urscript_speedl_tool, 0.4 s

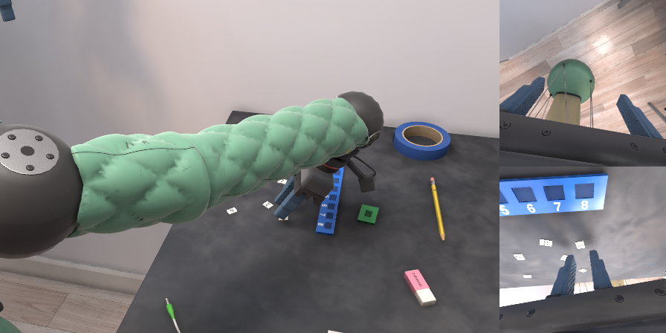R 46 598 703, -50 86 8, -6 5 -100, 22. L -474 326 969, 0 100 0, 59 0 -81, 110. Camera 1390, -1 59 81, 100 2 0

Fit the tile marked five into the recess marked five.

speedl(in_tool([0.019, 0.000, 0.028, 0.03, 0.00, 0.01]), a=5) # right
rq_move(203) # right
speedl(in_tool([0.000, 0.000, 0.000, 0.00, 0.00, 0.00]), a=5) # left
rq_move(0) # left
